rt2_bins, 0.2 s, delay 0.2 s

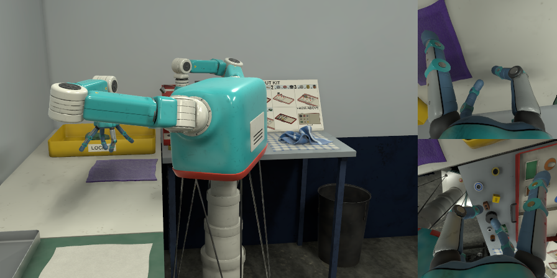R 307 -326 180, 0 0 -100, -50 -87 0, 24, tips 0 -19 123, 90 0 114, 0 19 123, -92 0 112. L 352 205 160, 0 0 -100, -87 50 0, 25, tips 0 19 123, 92 0 112, 0 -19 123, -96 0 108. Base. Camera -461 1405 573, 34 -91 -26, -94 -35 0

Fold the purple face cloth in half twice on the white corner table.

0 129 128 128 128 128 128 205 128 128 128 128 128 128 128 128 128 128 128 128 129 128 128 128 128 128 204 128 128 128 128 128 128 128 128 128 128 128 128 134 130 117
